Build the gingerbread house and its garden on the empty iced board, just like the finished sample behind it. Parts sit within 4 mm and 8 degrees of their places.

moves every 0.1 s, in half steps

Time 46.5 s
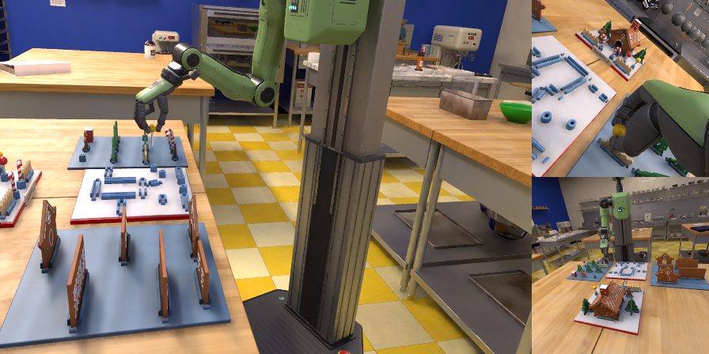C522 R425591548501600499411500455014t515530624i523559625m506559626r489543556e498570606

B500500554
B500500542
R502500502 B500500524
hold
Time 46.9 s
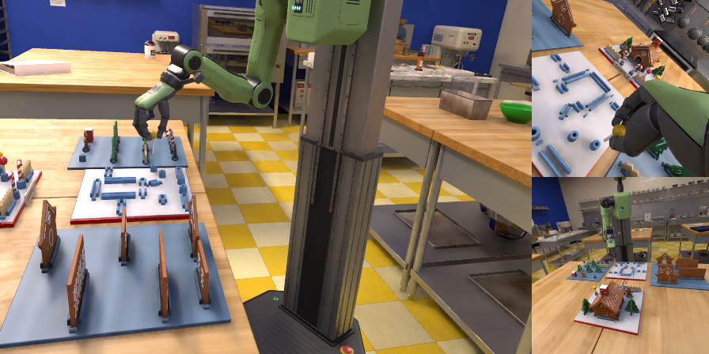C522 R429591535501600499416500446014t515530624i523559625m506559626r489543556e495570599

R499500504
R500500502
hold
hold
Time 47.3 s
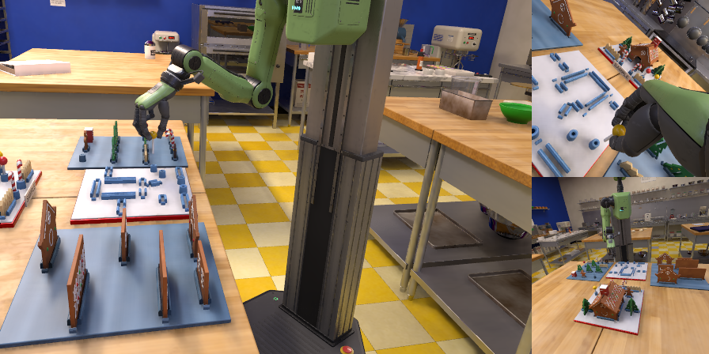C522 R428591536501600499416500446014t515530624i523559625m506559626r489543556e495570600

hold
R501518494502496500500
R504536491502492500500t500512497i499494498
R504540493502492500500
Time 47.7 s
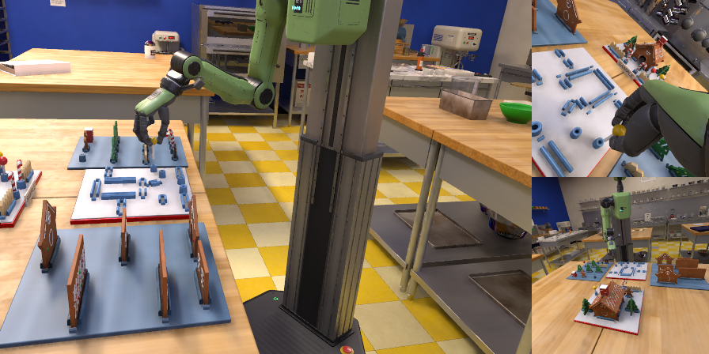C522 R429596535501600500418501443014t515530624i523559625m506559626r489543556e496570599

R501532494502496500500
R501526496
R500522498500498500500
R500520500
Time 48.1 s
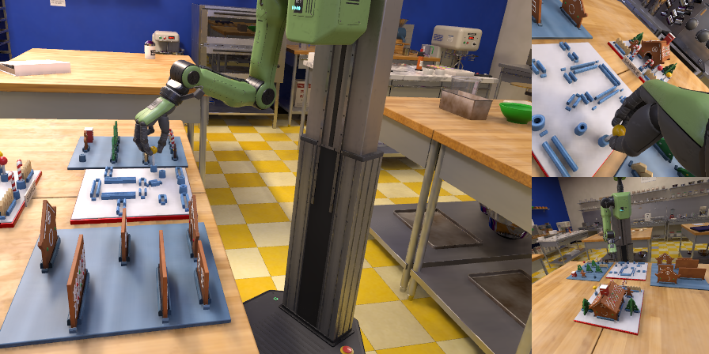C522 R429602534501600501419501441014t515530624i523559625m506559626r489543556e498570599

R500518500
R502512500
hold
R500500500
hold
Rt500509498i500496499m500495498
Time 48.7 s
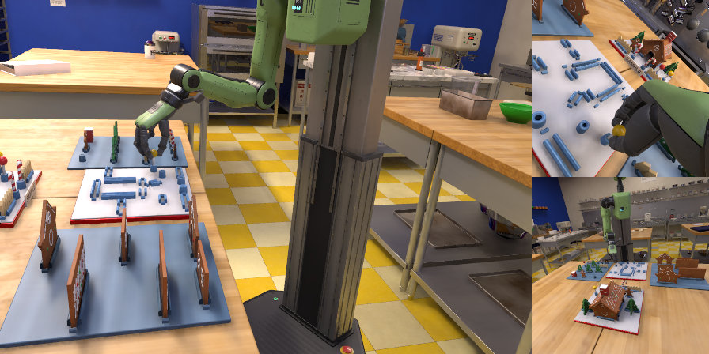C522 R429604534501600501419501441014t515530624i523559625m506559625r489543556e498570600

Rt500503499i500499499m500498499
Rt500499500i500501500m500501500
Rt500498500i499502500m500502500
Rt500497500i499504500m500503500
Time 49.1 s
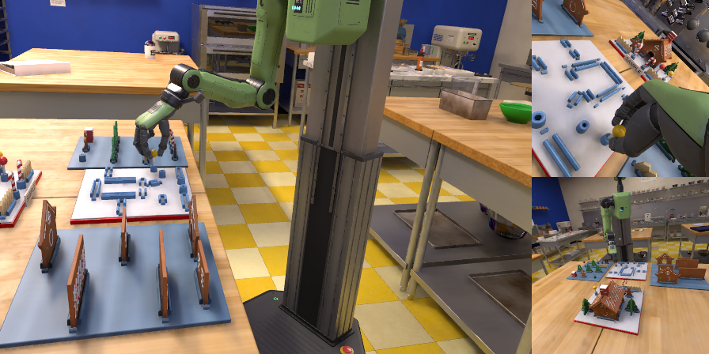C522 R429604534501600501419501441017t515528624i524560625m506561626r489543556e498570600

Rt500496500i500505500m500504500
Rt500491500i500512500m500512500r500498504
Rt500494500m500510500r501497506
Rt500497500i500507500r501497507
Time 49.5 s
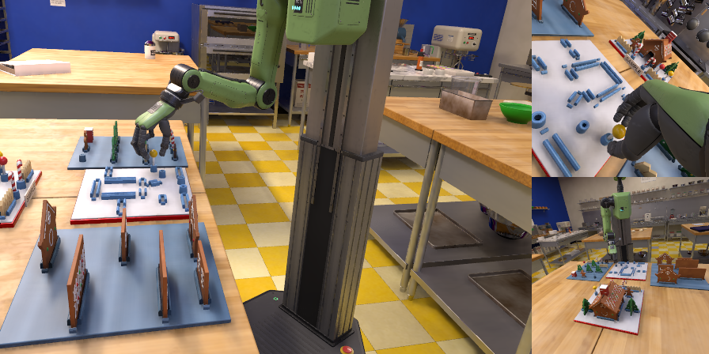C522 R429604534501600501419501441035t515521624i523571625m506571626r490541559e498570600

Rr500499506
R500498500
R500484500r500501503
R500468500
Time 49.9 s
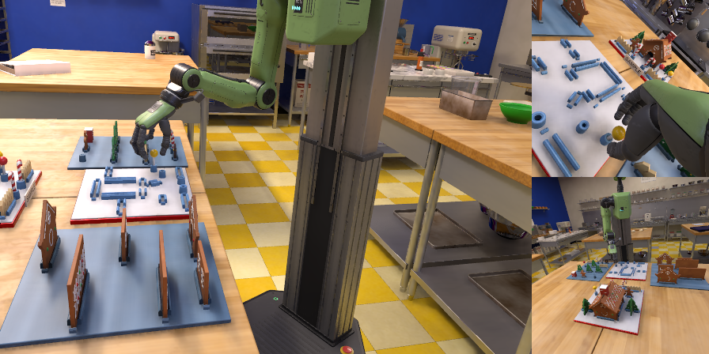C522 R429603534501600501419501441037t515521624i523573625m506573626r490540565e498570600

R495462505502502500500
R489464516504504501500
R475474536510506502500
R461482555513510505500
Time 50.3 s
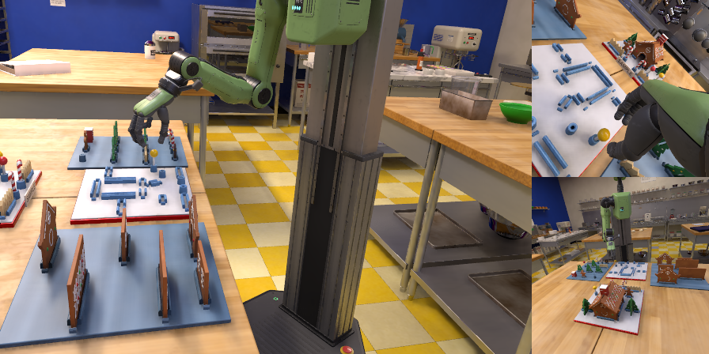C522 R426595538500600505417502444037t515521624i523573625m506573626r490540566e493569601

R450486570517512507500
R444486579517514507500
R441486580519516508500
R441486582518514510500
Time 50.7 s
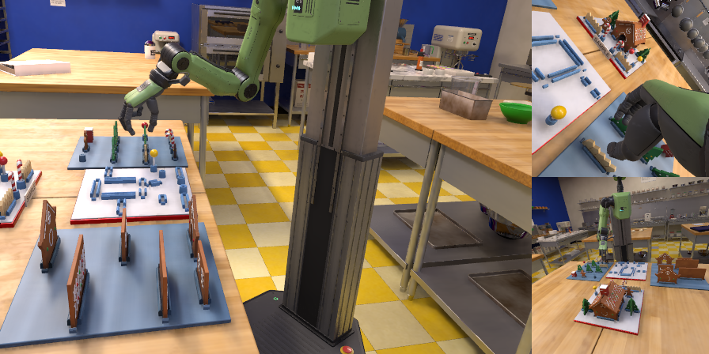C522 R415592555496598517412504453037t515521624i523573625m506573626r490540566e483566612

R441486582518514512500
R443488585516516511500
R443488585516516511500
R441490582516514511500
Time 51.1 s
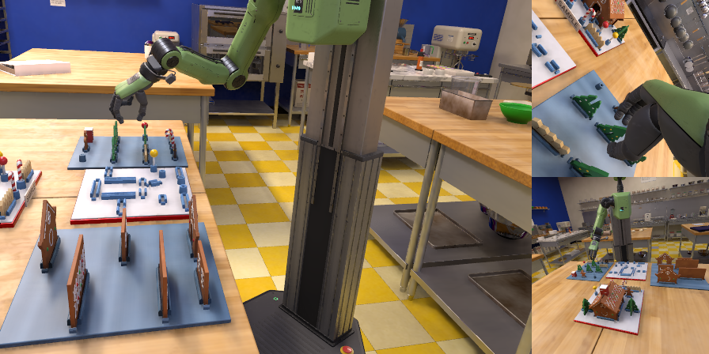C522 R402590573490595530407502464037t515521624i523573625m506573626r490540566e473559625

R441502582515514509500
R443514581513512509500
R446522577511510508500
R451526572507510507500
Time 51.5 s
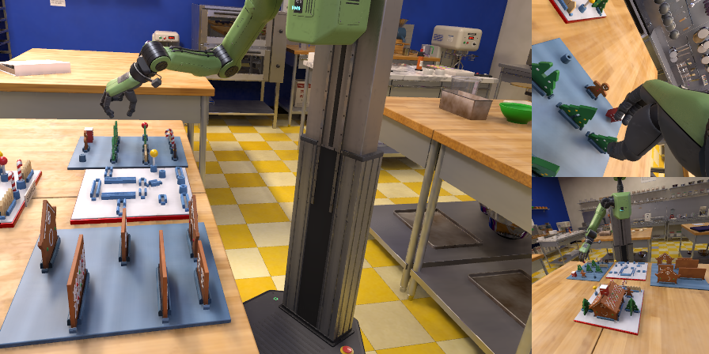C522 R390592590488591540404499472037t515521624i523573625m506573626r490540566e467551634

R463524556505508505500
R474516538504504503500
R488508518
R496502507
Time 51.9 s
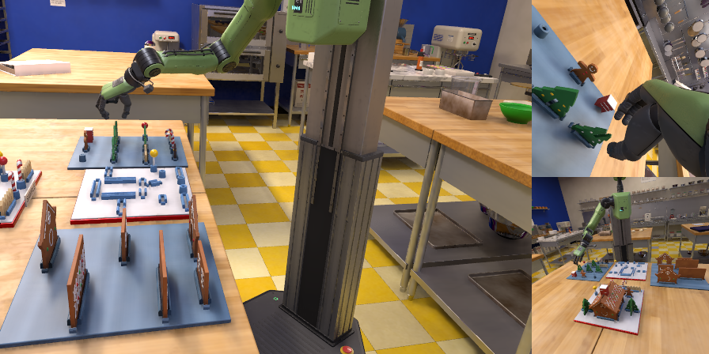C522 R384596599487590543403498476037t515521624i523573625m506573626r490540566e466549637

hold
hold
R498508500501500496500t500504500i500496500m500495500
R496520499503500494500i500498500m500498500
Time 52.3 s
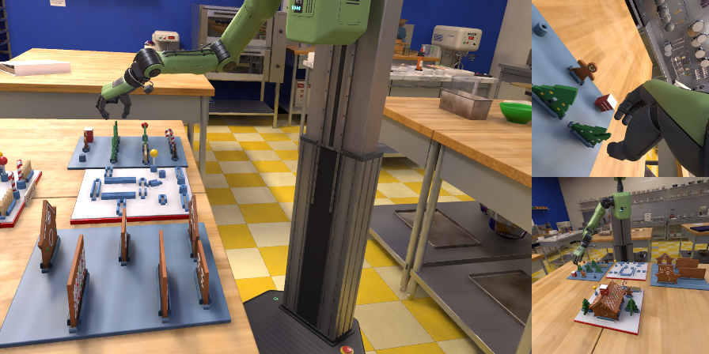C522 R384597599488589543403498476035t515522624i523572625m506572626r490540566e466549637

R498532498499498496500t501508499i500496500m500496499r500500498
R500536498496498497500t500501500i500499500r500499500
R500534502496500497500t500504499i500497499m500496499r500500499
R500524500496500499500t500498500i501500500m500501500r500500501
